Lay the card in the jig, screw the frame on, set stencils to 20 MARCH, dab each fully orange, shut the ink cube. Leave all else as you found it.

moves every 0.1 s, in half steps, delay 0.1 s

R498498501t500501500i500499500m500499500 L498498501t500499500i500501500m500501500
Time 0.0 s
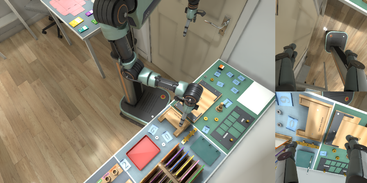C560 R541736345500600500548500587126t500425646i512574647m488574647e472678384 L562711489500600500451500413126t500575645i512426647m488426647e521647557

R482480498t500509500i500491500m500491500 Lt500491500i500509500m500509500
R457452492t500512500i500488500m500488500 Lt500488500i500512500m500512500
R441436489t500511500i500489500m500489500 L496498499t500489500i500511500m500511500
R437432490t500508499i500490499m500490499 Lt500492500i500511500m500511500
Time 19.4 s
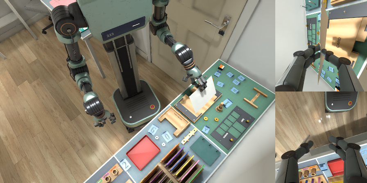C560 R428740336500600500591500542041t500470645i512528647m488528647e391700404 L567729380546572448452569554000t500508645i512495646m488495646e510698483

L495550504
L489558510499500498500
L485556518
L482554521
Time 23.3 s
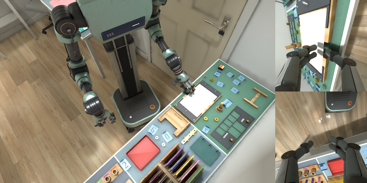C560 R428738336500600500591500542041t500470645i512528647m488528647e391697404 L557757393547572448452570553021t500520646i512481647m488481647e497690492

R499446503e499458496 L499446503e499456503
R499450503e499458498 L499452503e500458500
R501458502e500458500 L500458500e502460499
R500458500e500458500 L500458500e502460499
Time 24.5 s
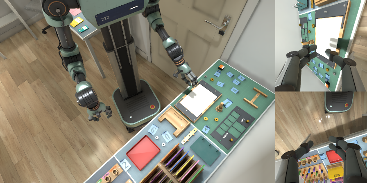C560 R428717336500600500591500542041t500470645i512528647m488528647e391676404 L556736393547572448452570553021t500520646i512481647m488481647e497670492

hold
Lt500502501i500498501m500498501
Lt500514504i500486504m500486504
Lt500531505i500466505m500466505
Lt500546500i500455500m500455500
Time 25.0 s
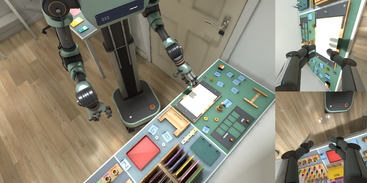C560 R428717336500600500591500542041t500470645i512528647m488528647e391676404 L556736393547572448452570553048t500533650i512468651m488468651e497670492

Lt500541496i500459496m500458496
Li500474495
Lt500512496
hold
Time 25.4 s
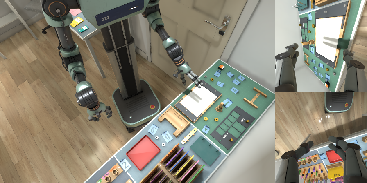C560 R428717336500600500591500542041t500470645i512528647m488528647e391676404 L556736393547572448452570553126t500573646i512428647m488427647e497670492

Lt500503499m500499499
Lt500501500
L498498518509506501500t500490500i500507499m500507499
L494500555528522501500t500487500i500511499m500512500
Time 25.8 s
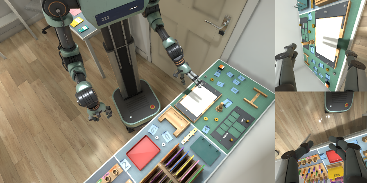C560 R428717336500600500591500542041t500470645i512528647m488528647e391676404 L556736394546573449453568556126t500573646i512428647m488428647e498670493

L490504588542536500500t500489500i500510500m500512500
L486506606547544503500t500492500i500511500m500511500
L486504611548548504500t500494500i500511500m500511500
L486504611547552507500t500494500i500511500m500511500
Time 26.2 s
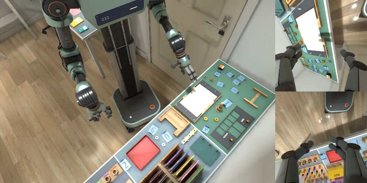C560 R428717336500600500591500542041t500470645i512528647m488528647e391676404 L553737415531588465475543587099t500559646i512443647m488443647e509663507

L486506606544552510500t500494500i500511500m500511500
L487506608543554515500t500494500i500511498m500511497
L488506604539552516500t500493499i500511494m500512492
L489506591531548517500t500492499i500512488m500513487
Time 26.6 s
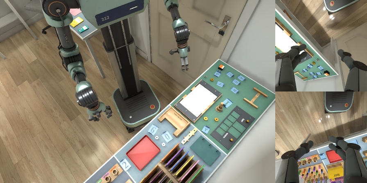C560 R428717336500600500591500542041t500470645i512528647m488528647e391676404 L550739439512598486510513599077t500552646i512457645m488458644e528651519

L489506578525540517500t500491498i500512486m500512487
L492504562520532514500t500491494i500511489m500511491
L494502542514522510500t500491491i500511495m500510496
L496500518t500490487i500510498m500509498
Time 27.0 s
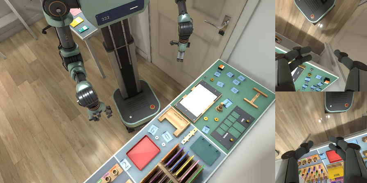C560 R428717336500600500591500542041t500470645i512528647m488528647e391676404 L548740453500600499534501594051t500540640i512471631m488473631e539643522

Lt500489489i500512499m500512499
L500498500500500500500t500491493i500505500m500505500
Lt500493497i500505500m500505500
Lt500494499i500504500m500503500
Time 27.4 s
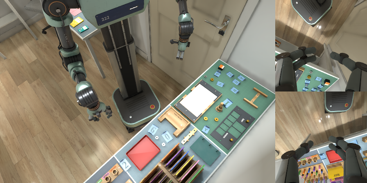C560 R428717336500600500591500542041t500470645i512528647m488528647e391676404 L548740453499600500535500594030t500529629i512481631m488481631e540642522

Lt500495500
Lt500493500i500502500
L497498499
Lt500495500
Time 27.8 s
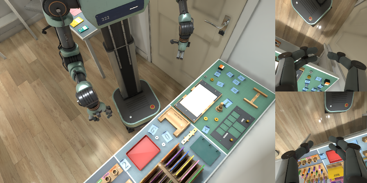C560 R428717336500600500591500542041t500470645i512528647m488528647e391676404 L548740453499600500535500594020t500522629i512484631m488484630e540642522

L497500499t500498500
Lt500498499i500503499m500502499
Lt500498500i500501500m500500501
Lt500498499i500502499m500502499
Lt500498501i500499501m500499501 B504503493
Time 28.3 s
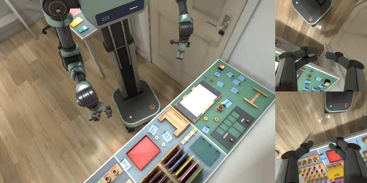C560 R428717336500600500591500542041t500470645i512528647m488528647e391676404 L548740453499600500535500594016t500518629i512485630m488485630e539643522

B511507480
B519512465
Li500499500 B526517451
B532520440
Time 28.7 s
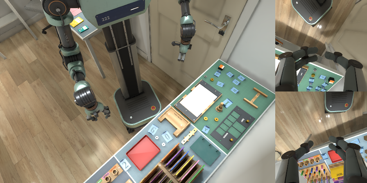C560 R424716336500600500594500535041t500470645i512528647m488528647e394676406 L552740443500600500542500591015t500517630i512485631m488484631e553643508

B537523432
B538523430
B539523428
B537522431
